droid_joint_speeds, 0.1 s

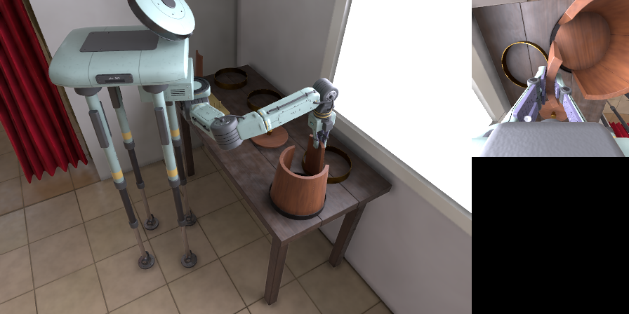R joints 76 106 -75 89 107 -98 87, 706 -240 244, 10 4 -99, -93 -35 -11, 13. Torso joints 599. Base. Camera 293 -1200 1103, 7 72 -69, 100 -8 1

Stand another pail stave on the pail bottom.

[0.02, -0.02, -0.13, -0.28, -0.05, 0.08, 0.04, 1.00, -0.006, 0.000, 0.000, 0.00]
